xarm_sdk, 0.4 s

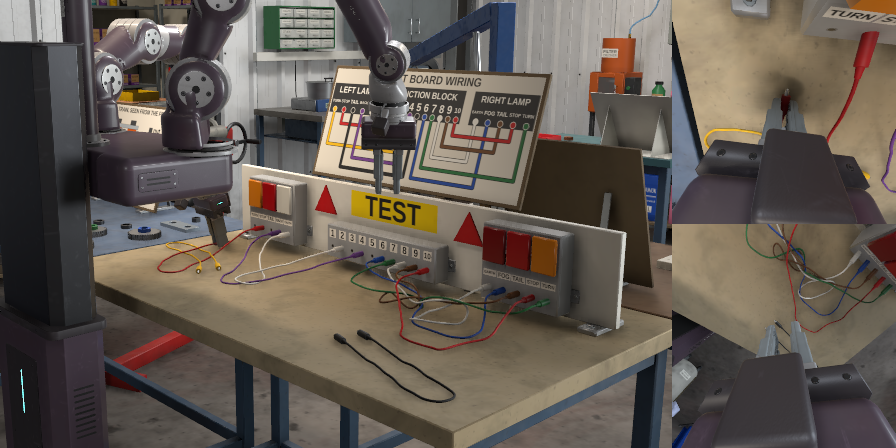R 333 -377 262, 10 10 -99, 70 -71 0, 21. L 457 313 21, 23 -3 -97, -11 -99 0, 11. Base. Camera -802 -1442 530, 67 71 -21, 73 -69 0
right.set_servo_cartesian([332.9, -376.9, 261.8, 179.9, -8.1, 44.6])
right.set_gripper_position(190)
left.set_servo_cartesian([457.2, 312.9, 21.0, 179.9, -13.4, -6.1])
left.set_gripper_position(98)
base.move(0.0, 0.0, 0.0)

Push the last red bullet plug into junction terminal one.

right.set_servo_cartesian([332.2, -376.9, 262.4, 179.9, -8.1, 44.6])
left.set_servo_cartesian([460.4, 256.5, 88.6, 179.7, -13.3, -5.5])
left.set_gripper_position(0)
base.move(0.1, 0.0, 0.0)
